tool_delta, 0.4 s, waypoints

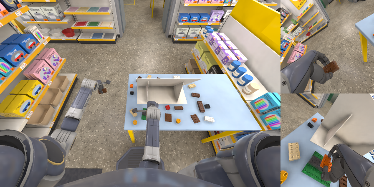R 67 693 312, 1 100 0, 13 0 99, 20, tips 17 23 107, 17 70 107, 7 45 63, -10 42 56, -22 42 51. L -311 670 481, 0 100 -1, 28 -1 -96, 25, tips 15 -27 124, 23 -67 125, 5 -67 125, -10 -43 56, -22 -41 51. Base. Head 0 56. Camera 1514, 0 83 56, 100 0 0

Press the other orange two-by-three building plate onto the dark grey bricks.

R504504524500501502485t501508497i501491496m500500500r500500500l500499501 L500500500501500500486t504465486i498519494m500516494r500500500l500500500 B500500500
